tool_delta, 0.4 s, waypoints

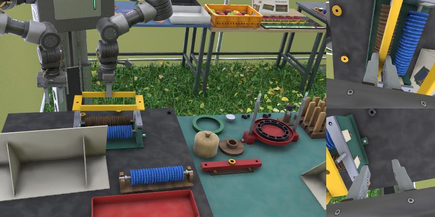R -396 759 1199, 0 100 0, -99 0 -17, 40. L -181 753 1269, 0 100 0, 13 0 -99, 9. Base. Camera 957, 4 54 84, 100 -7 0

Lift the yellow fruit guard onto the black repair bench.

R500500500 L589509481500500549491 B500500500
